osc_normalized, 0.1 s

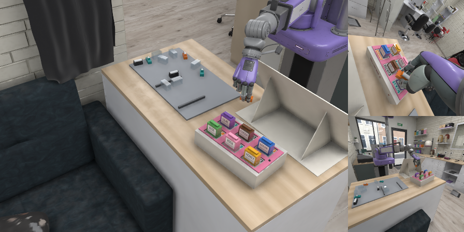R 647 278 1080, -1 -1 -100, 82 57 -1, 14, tips 15 32 122, 23 61 123, 6 61 123, -8 28 65, -17 31 57. Base. Camera 1453 959 1869, -44 -61 -65, -82 58 1

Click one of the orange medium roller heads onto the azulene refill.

[0.030, 0.135, 0.024, 0.001, 0.001, -0.110, 1.00, 0.000, 0.000, 0.000, 0.000, 0.000, 0.000, 0.000, 0.000, 0.000, 0.000, 0.000, 0.000, 0.000, 0.000, 0.000, 0.000, 0.000, 0.000]
